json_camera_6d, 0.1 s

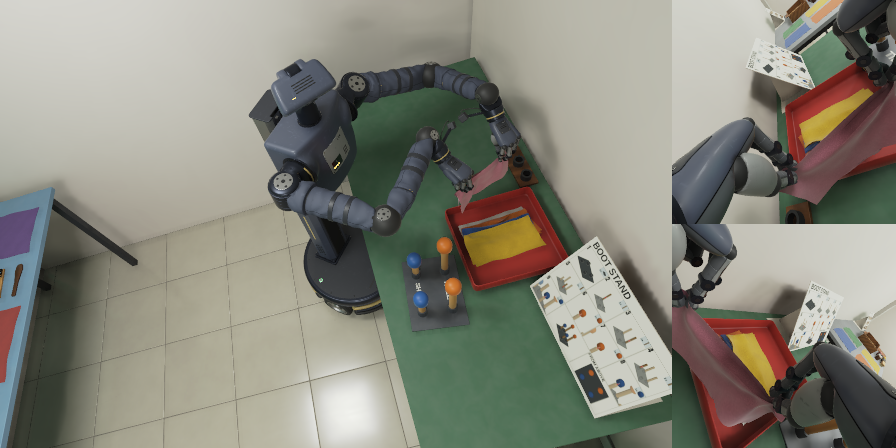R 426 -124 1483, 29 58 76, 70 41 -58, 0, tips 13 37 124, 24 45 124, 6 50 123, -10 43 56, -22 42 51. L 566 -228 1510, 28 58 76, -35 -68 65, 0, tips 15 -37 126, 24 -49 125, 8 -50 127, -10 -43 56, -22 -42 51. Base. Camera 1489, -21 -50 -84
{"right": {"position": [0.426, -0.124, 1.483], "rotation": [0.650, -0.701, 0.292, 0.702, 0.409, -0.583], "gripper": 0.000, "thumb": [0.013, 0.037, 0.124], "index": [0.024, 0.045, 0.124], "middle": [0.006, 0.050, 0.123], "ring": [-0.010, 0.043, 0.056], "little": [-0.022, 0.042, 0.051]}, "left": {"position": [0.566, -0.228, 1.510], "rotation": [-0.892, 0.452, -0.013, -0.352, -0.675, 0.648], "gripper": 0.000, "thumb": [0.015, -0.037, 0.126], "index": [0.024, -0.049, 0.125], "middle": [0.008, -0.050, 0.127], "ring": [-0.010, -0.043, 0.056], "little": [-0.022, -0.042, 0.051]}, "base": [0.000, 0.000, 0.000]}

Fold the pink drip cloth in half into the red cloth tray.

{"right": {"position": [0.425, -0.125, 1.483], "rotation": [0.650, -0.701, 0.292, 0.702, 0.407, -0.585], "gripper": 0.000, "thumb": [0.016, 0.052, 0.118], "index": [0.021, 0.039, 0.121], "middle": [0.005, 0.046, 0.122], "ring": [-0.011, 0.044, 0.056], "little": [-0.021, 0.041, 0.051]}, "left": {"position": [0.564, -0.229, 1.510], "rotation": [-0.891, 0.453, -0.012, -0.351, -0.674, 0.650], "gripper": 0.000, "thumb": [0.017, -0.060, 0.118], "index": [0.021, -0.039, 0.121], "middle": [0.005, -0.039, 0.121], "ring": [-0.010, -0.043, 0.056], "little": [-0.022, -0.042, 0.051]}, "base": [0.014, 0.000, -0.075]}
